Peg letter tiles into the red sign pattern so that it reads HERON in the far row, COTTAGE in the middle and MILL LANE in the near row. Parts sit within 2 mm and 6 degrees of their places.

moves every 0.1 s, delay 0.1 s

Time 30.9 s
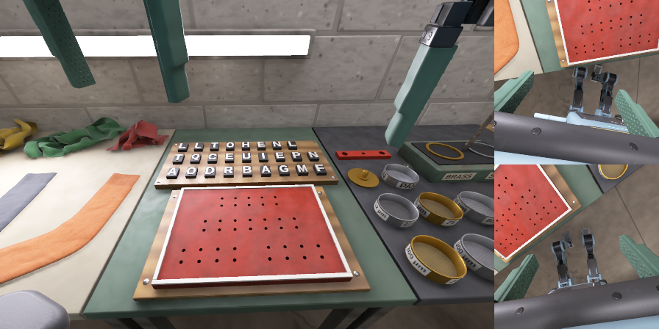C539 R548523282500600500594500465110e605497239 L475516299499600500593500464110e406499296 E521538

hold
B501501504
B503502514
B505504527
B508506541
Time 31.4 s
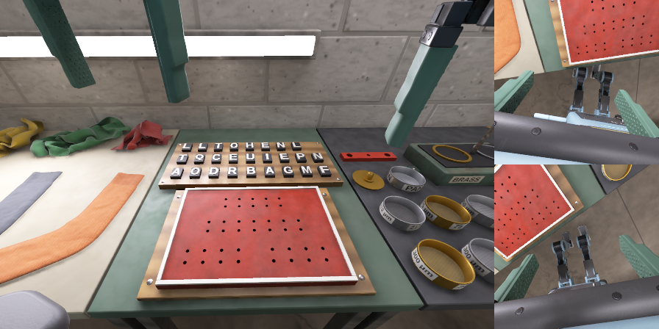C539 R548523282500600500594500465110e605497239 L475516299499600500594501465110e406499296 E521538

B510509552
B512510562
B513511569
B514512573
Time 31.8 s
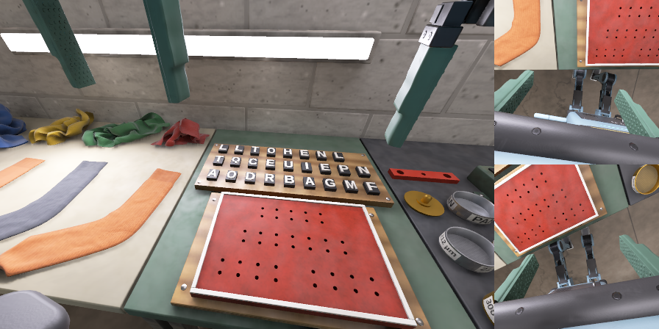C539 R548523282500600500594500465110e607497235 L475516299499600500594501465110e409499297 E521538

B515513575
B515512574
B514511571
B512511565
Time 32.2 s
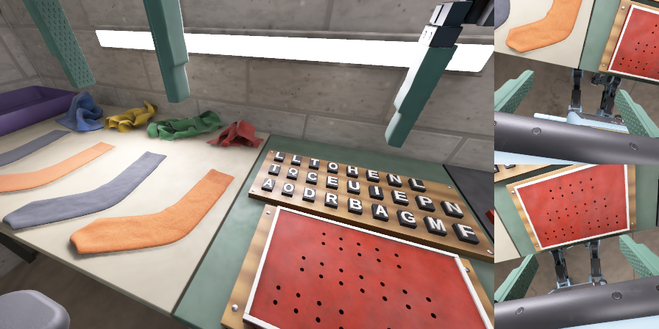C539 R548523282500600499594500465110e605497238 L475516299500600500593500465110e406499296 E521538

B510509556
B508507546
B507505534
B504503520
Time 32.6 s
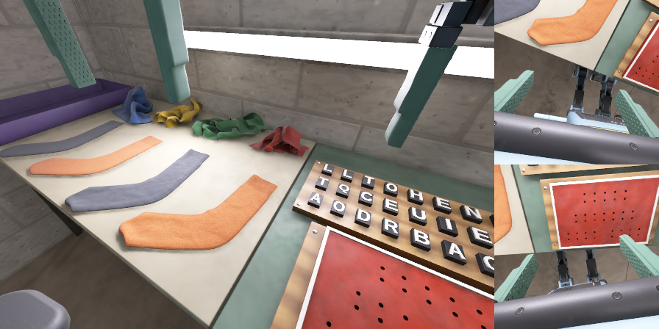C539 R548523282500600499594499465110e606497238 L475516299500600500593500464110e406499296 E521538

hold
hold
hold
hold
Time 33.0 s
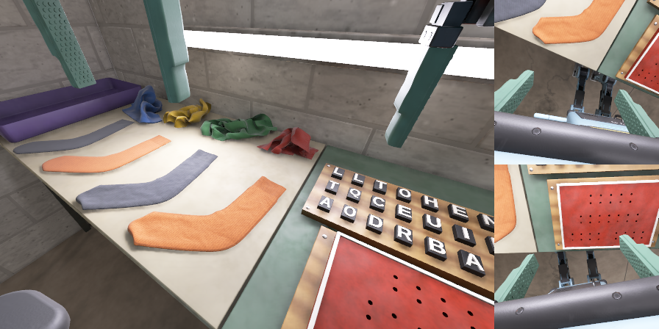C539 R548523282500600500594500465110e605497239 L475516299500600500593500464110e406499296 E521538

hold
hold
hold
R505504503500504500500
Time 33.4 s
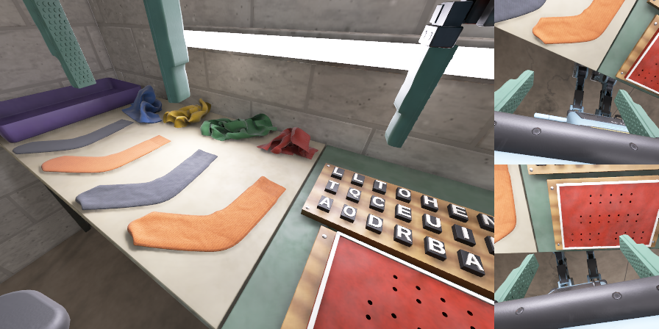C539 R548523282500600500594500465110e605497238 L475516299499600500593501465110e406499296 E521538

R511508508500509500500
R517513512500514500500
R520515514500517500500
R522517515500518500500
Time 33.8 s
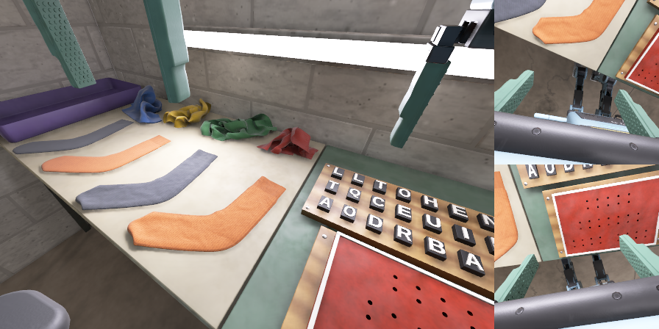C539 R554527285500600500587500451110e607499238 L475516299499600500593501464110e406499296 E521538

R522517516500518500500
R522517516500518500500e507506497
R522517516500519500500
R522516515500519500500
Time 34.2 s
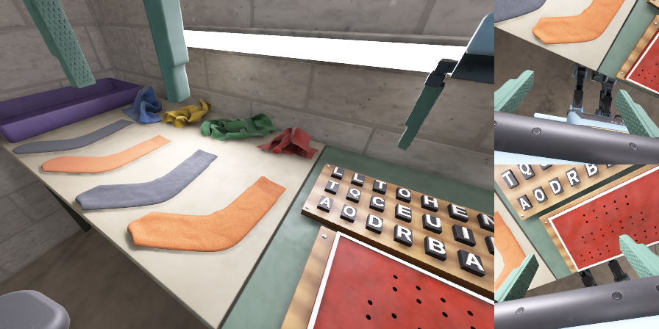C539 R562533291500600499573500432110e611503237 L475516299499600500593501465110e406499296 E521538

R522517515501518499500
R522517516501518499500
R522516516500518500500
R522516515500518500500
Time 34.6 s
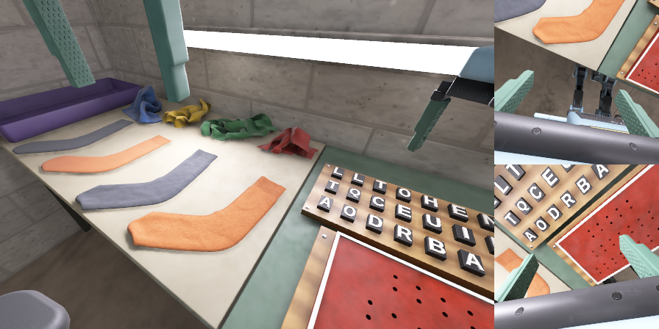C539 R572541299500600500548500413110e614506237 L475516299499600500593501465110e406498296 E521538

R522517515500518500500
R521517515500518500500
R522517516500518499500e501505502
R522516516501518499500e500504503
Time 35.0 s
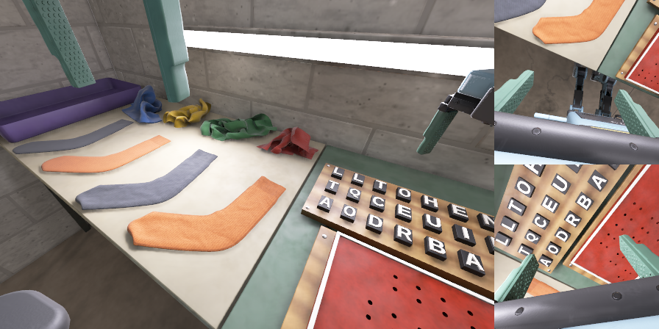C539 R581548306500600499523499403110e615510238 L475516299499600500593501464110e406498296 E521538

R521516516501519500500e500506504
R522517515500519500500
R522517515500518500500
R521516515501518499500
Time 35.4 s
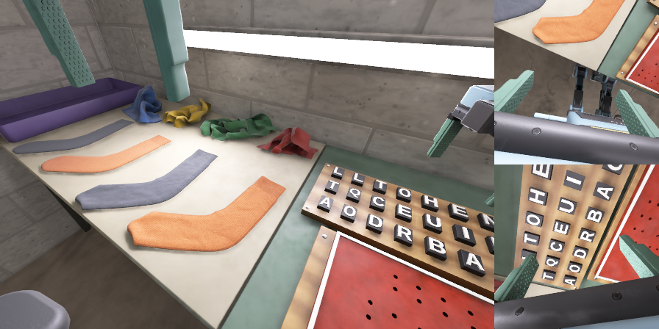C539 R590554312500600499498499400110e615513240 L475516299499600500593501465110e406498296 E521538

R522516515501518499500
R522516516500518500500
R522517516500518500500
R520516514500517499500
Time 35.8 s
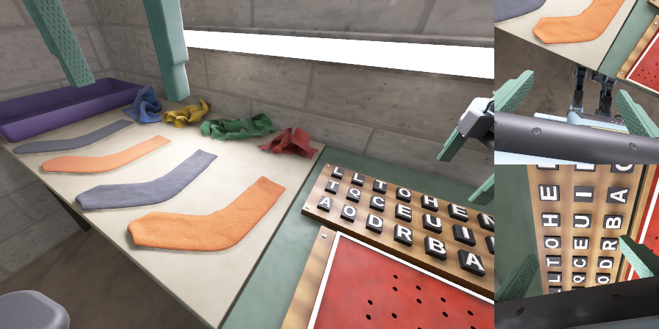C539 R600562320500600499468499405110e614517244 L475516299499600500593501464110e406498296 E521538

R518514512500515499500
R513510510501511500500
R510507507501508500500
hold
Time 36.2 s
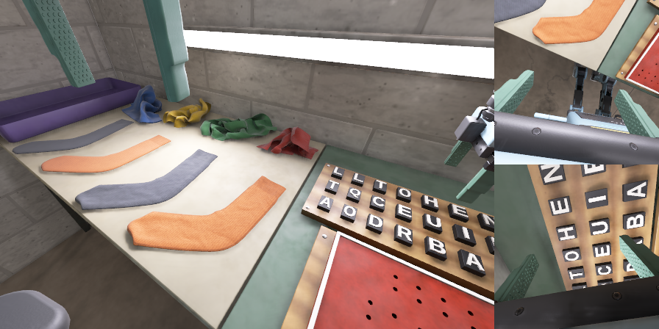C539 R607568325500600500450500414110e612521248 L475516299499600500593501464110e406498296 E521538

R501501501
R500500500500500500500
hold
E498500
E483503
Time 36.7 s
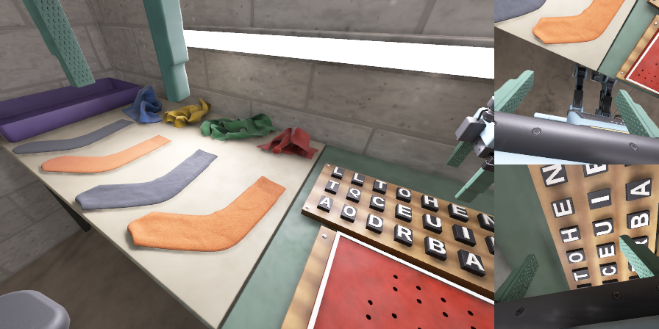C539 R608568325500600500448500415110e611521248 L475516299499600500593501464110e406498296 E521538

E456508
E421514
E390519
E368522
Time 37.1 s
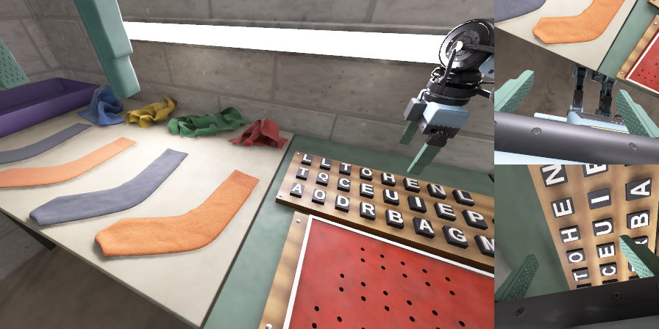C541 R586567345500600500467500406110e605520271 L461515292499600500599501485110e394498275 E509540

E359524
E364523
E383520
E414515
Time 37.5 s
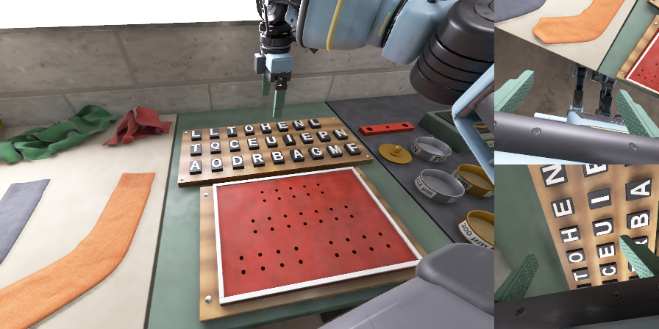C546 R507565372500600500524500403110e565518321 L433513259500600500591501542110e387496208 E475546

hold
hold
hold
hold
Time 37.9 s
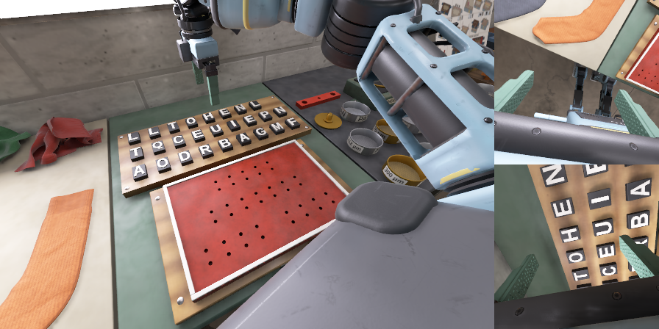C549 R475564370500600500546500411110e542517333 L428512243500600500579501561110e395495183 E462548

hold
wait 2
R497519503500500500460
R495536506500500500460
R495541507500500500460
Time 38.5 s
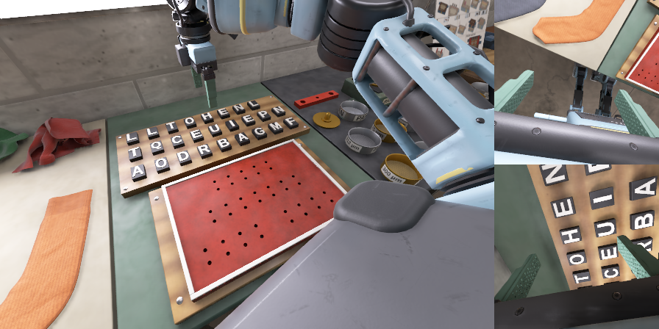C549 R474570371500600500546500411097e542519334 L428512242500600500579501562110e395495183 E462548

R496533506500500500460
R498519503
hold
hold
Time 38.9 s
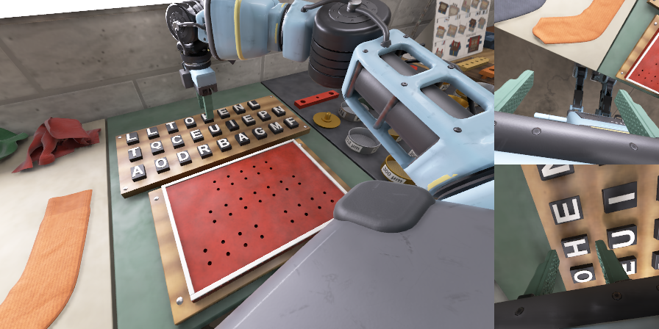C549 R472581373500600500546499411050e539526334 L428512242500600500579501562110e395495182 E462548

hold
R500506500e500500501
R499512500500501500500e499501500
R499513500
R500510500
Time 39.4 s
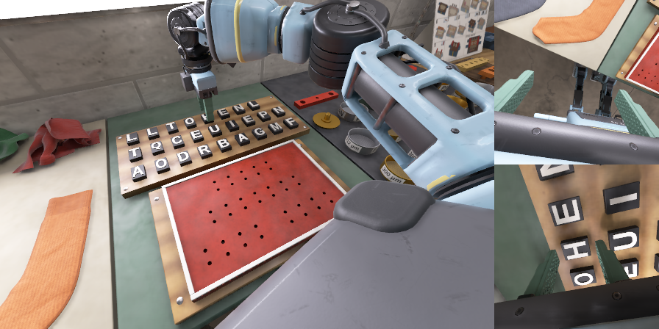C549 R472584373500600500545500411050e539527335 L428512242500600500579501562110e395495182 E462548

R500506500
R500503500500500500460
R500502500500500500460
R500502500500500500460
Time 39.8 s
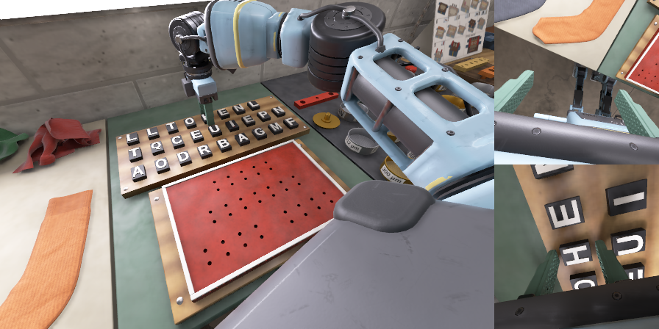C549 R472587373500600500545500411043e539528335 L428513242500600500579501562110e395495182 E462548

R500501500500500500490
R500501500500500500490
R500501500500500500490
R500499500
R500492500
R500485499
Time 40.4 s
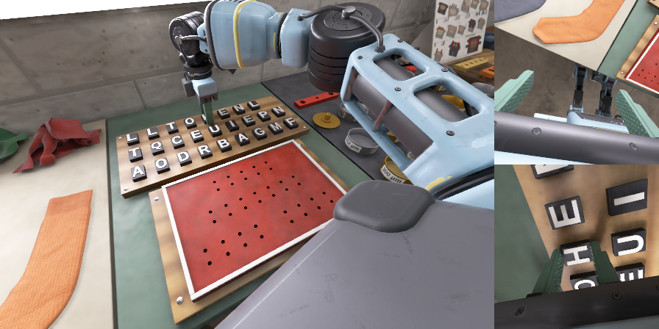C549 R472586373500600500545500411037e539528335 L428513242500600500579501562110e395495182 E462548

R501482495
R502483488
R504485479
R506488469
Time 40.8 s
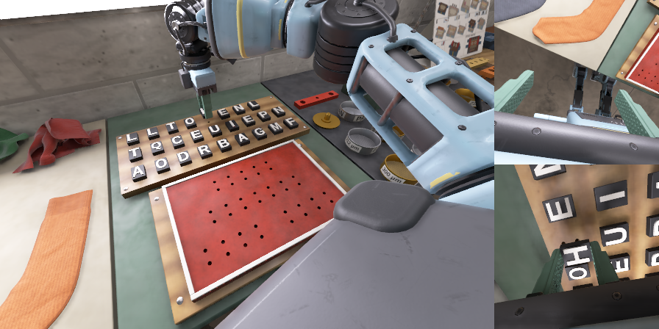C549 R473579369500600500545500411037e541524335 L428513242500600500579501562110e395495182 E462548

R509491460
R510493454
R510497451
R509499450e519490499
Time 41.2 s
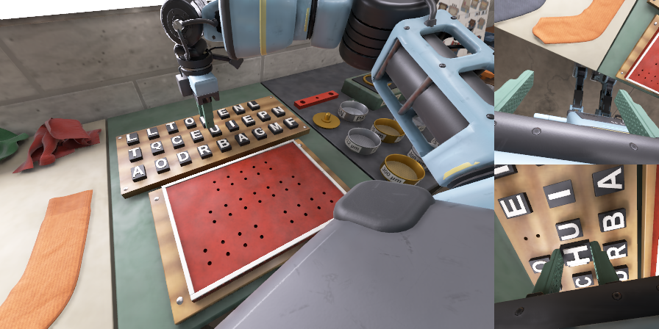C549 R476576355500600501545500411037e551519336 L428513242500600500579500562110e395495182 E462548

R510500450499500500500e515489498
R510499451
R510500451499500500500
R510500452
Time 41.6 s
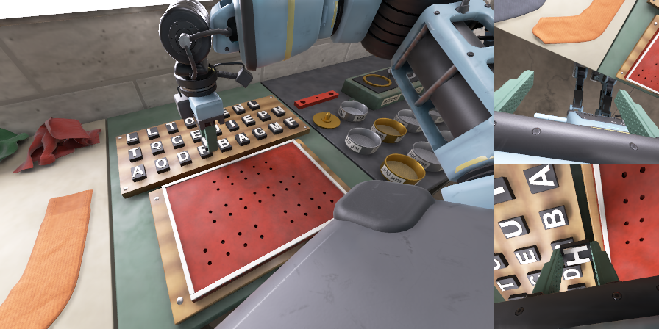C549 R481575333500600501545500411037e558515335 L428512242500600500579500562110e395495182 E462548

R509503457
R507506463
R505508473e498497499
R503508482e498497499
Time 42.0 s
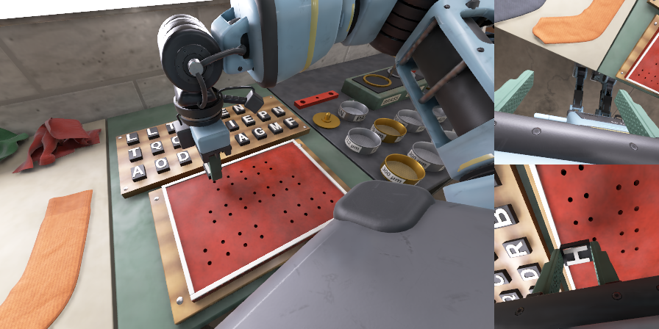C549 R485577315500600501545501411037e559514335 L428512242500600500579500562110e395495182 E462548

R502505491
hold
hold
hold
R501504502500499500500
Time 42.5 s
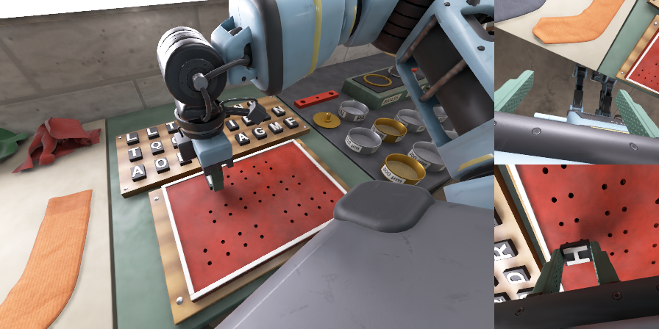C549 R486579310501600500545500411037e559513334 L428512242500600500579501562110e395495182 E462548

R501508503
R501509502
R501508501
R501508500
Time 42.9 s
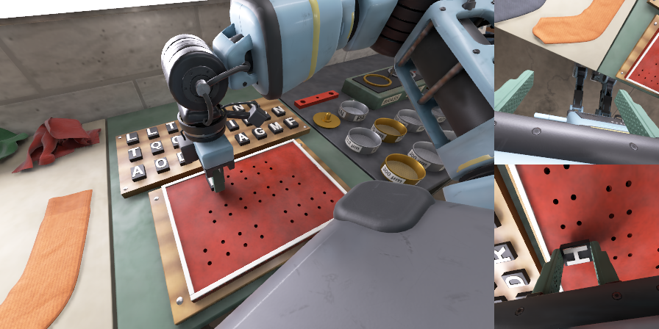C549 R486581311500600500546500411037e559514335 L428512242500600500579501562110e395495182 E462548

R500507500
R500504500
hold
hold
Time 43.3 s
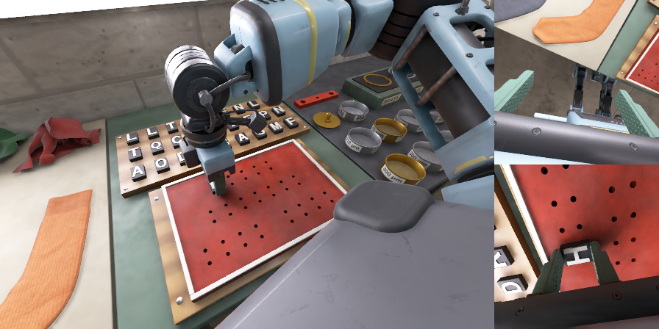C549 R487584311501600500546500411037e559516335 L428512242500600500579501562110e395495182 E462548

R500500500500499500513
hold
R500499500
R500497500
R500491500
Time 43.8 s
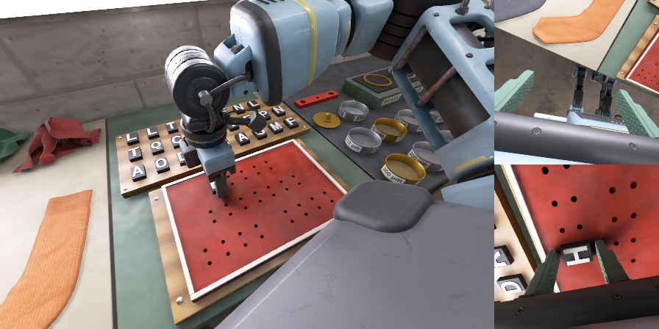C549 R487584311501600500547500411050e559516335 L428512242500600500579501562110e395495182 E462548

R499486501
R497486506
R495490511
R491495521
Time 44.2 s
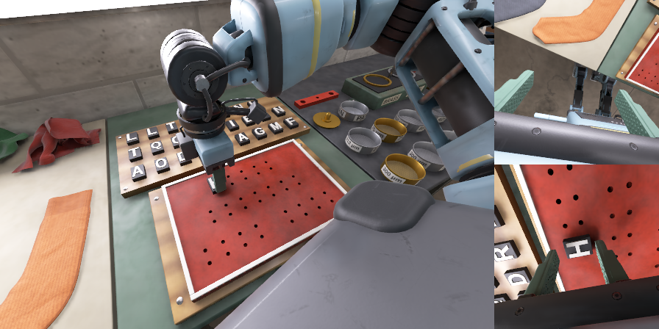C549 R486579312500600501546500411050e559514335 L428512242500600500579501562110e395495182 E462548

R487499531500501500500e495503501
R483500540e492504501
R480500545e485504500
R479501548
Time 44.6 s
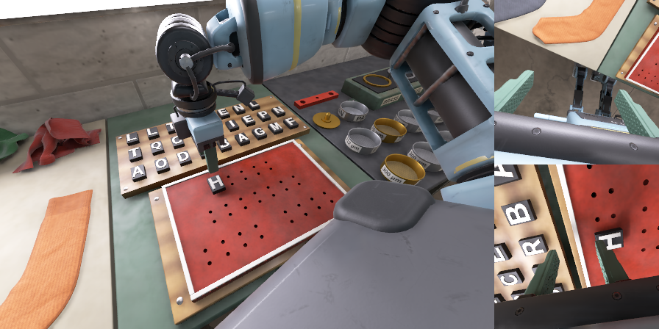C549 R480578324500600500546500411050e557515335 L428512242500600500579501562110e395495182 E462548

R480501548
R482502544
R485505537
R488507526
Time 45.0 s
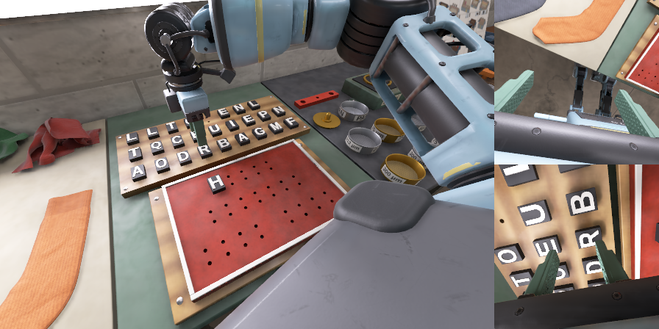C549 R472578344500600499546499411050e548519335 L428512242500600500579501562110e395495182 E462548

R492508517
R496505509
hold
hold
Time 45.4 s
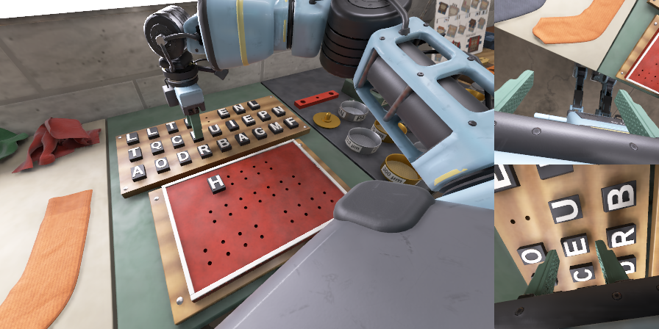C549 R468581352500600499546499411050e543522335 L428512242500600500579501562110e395495182 E462548

hold
R500506500
R500512500500501500500
R501513500
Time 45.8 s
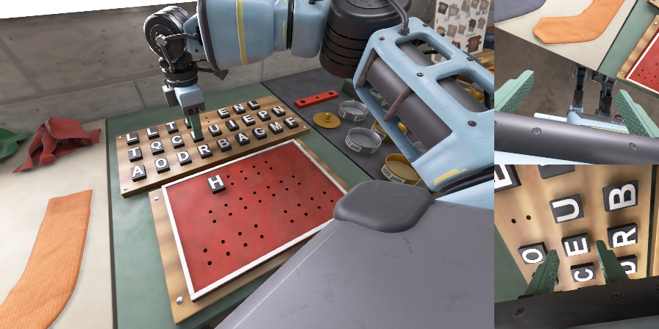C549 R468582352500600500546500411050e543522335 L428512242500600500579501562110e395495182 E462548

R501510500
R500506500
R500503500500500500460
R500502500500500500460
